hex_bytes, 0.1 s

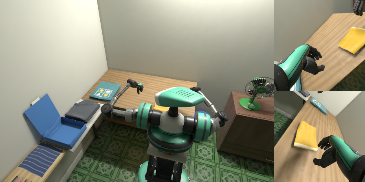R 421 1108 1249, -7 100 5, -82 -8 56, 47, tips 15 16 124, 21 78 125, 4 78 125, -12 79 121, -27 81 110. L 2 1008 1279, 5 100 7, -52 8 -85, 26, tips 15 -26 125, 21 -68 125, 4 -67 125, -13 -68 122, -28 -70 109. Base. Camera 1238, -2 61 79, 100 3 0

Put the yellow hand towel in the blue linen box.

8378258238018057D5616800800800800800800800800800800800800800800800800800800800800800BA5800800800800800800800800800800800800800800800800800800
